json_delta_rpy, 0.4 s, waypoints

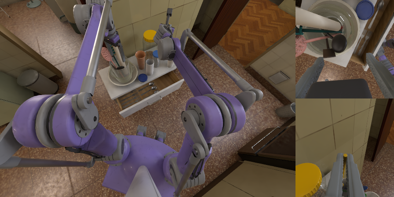R 690 65 497, 92 -1 -38, -6 -99 -10, 5. L 405 306 460, 1 0 -100, -31 -95 0, 80. Camera 14 15 931, 36 10 -93, 27 -96 0

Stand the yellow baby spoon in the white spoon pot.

{"right": {"position": {"x": 12.7, "y": -4.5, "z": -98.9}, "rotation": {"roll": 2.2, "pitch": -3.6, "yaw": -2.5}, "grip": 0.00}, "left": {"position": {"x": -0.3, "y": 0.0, "z": 0.1}}}
